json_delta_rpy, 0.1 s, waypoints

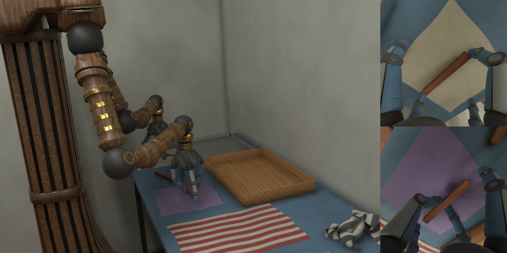R 419 -167 37, 0 0 -100, 100 1 0, 13, tips 0 -16 178, 115 0 177, 0 17 178, -116 0 177. L 396 377 37, 0 0 -100, 0 -100 0, 155, tips 0 90 179, 116 0 177, 0 -84 179, -120 0 176. Base. Camera 98 -1669 725, 22 94 -26, 97 -25 -8

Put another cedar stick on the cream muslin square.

{"right": {"position": {"x": 1.4, "y": -1.6, "z": -8.5}, "grip": 0.00, "thumb": {"thumb_x": 0.0, "thumb_y": 9.1, "thumb_z": -5.3}, "index": {"index_x": -0.1, "index_y": 0.0, "index_z": 0.1}, "middle": {"middle_x": 0.0, "middle_y": -13.9, "middle_z": -8.2}, "ring": {"ring_x": 0.1, "ring_y": 0.0, "ring_z": 0.1}}, "left": {"position": {"x": -0.3, "y": -2.0, "z": -9.3}, "rotation": {"roll": -0.1, "pitch": 0.0, "yaw": -0.1}, "grip": 0.72, "thumb": {"thumb_x": 0.0, "thumb_y": -12.6, "thumb_z": 0.9}, "index": {"index_x": -0.4, "index_y": 0.0, "index_z": 0.2}, "middle": {"middle_x": 0.0, "middle_y": 17.5, "middle_z": 0.1}, "ring": {"ring_x": 0.4, "ring_y": 0.0, "ring_z": 0.2}}}
